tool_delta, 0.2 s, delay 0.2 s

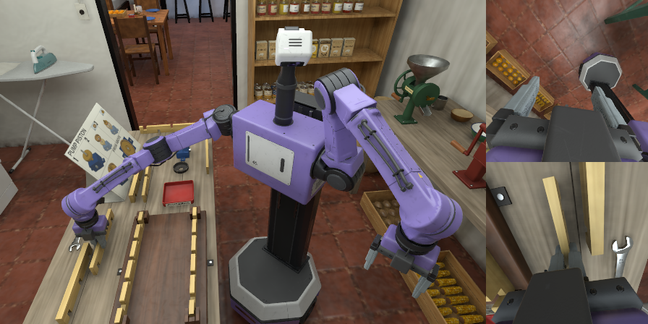R -511 863 627, 0 100 0, -99 0 -12, 11. L 331 599 349, 0 100 0, -77 0 64, 94. Base. Camera 898, 0 62 78, 100 0 0

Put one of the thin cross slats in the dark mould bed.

R499500427500500500489 L500500500 B500500500
